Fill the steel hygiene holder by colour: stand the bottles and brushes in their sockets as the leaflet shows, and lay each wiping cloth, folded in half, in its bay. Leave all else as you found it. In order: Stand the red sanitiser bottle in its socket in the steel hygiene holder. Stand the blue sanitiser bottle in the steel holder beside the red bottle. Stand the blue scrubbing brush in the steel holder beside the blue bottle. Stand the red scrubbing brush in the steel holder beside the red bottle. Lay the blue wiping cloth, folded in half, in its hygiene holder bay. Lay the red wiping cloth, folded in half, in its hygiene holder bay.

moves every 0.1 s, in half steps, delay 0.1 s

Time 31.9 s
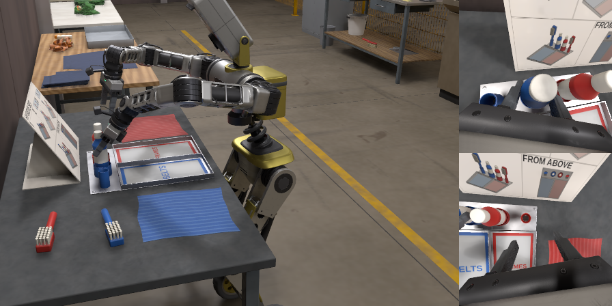C524 R381661724474596506449481584072e411625790 L381684672439579504505499600049e467615627

hold
hold
L500500500498500501523
hold
hold
hold
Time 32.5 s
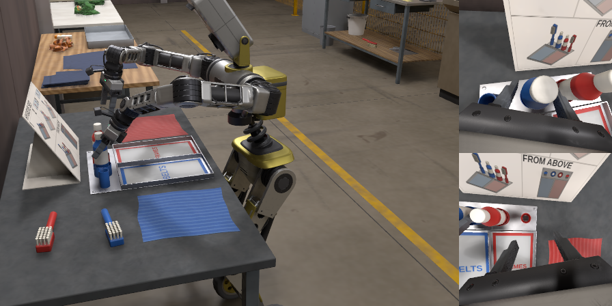C524 R381661724474596506449481584072e411625790 L381685672438579503505500600072e467616627

L507492500
L516480500
L530460499
L545440497
L552434481504492500500
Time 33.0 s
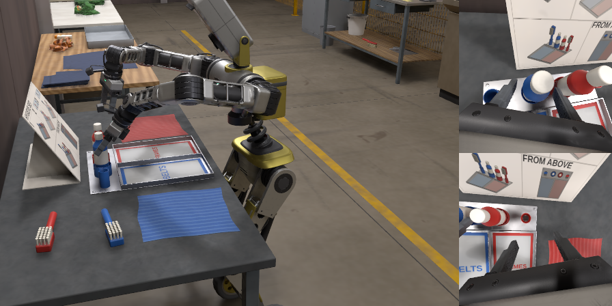C524 R381661724474596506449481584072e411625790 L385680672438579503505500600072e469612625

L554446457510478497500e552456463
L547470429515464494500
L534498406520452491500
L525516395522446490488
L524522394523446491500
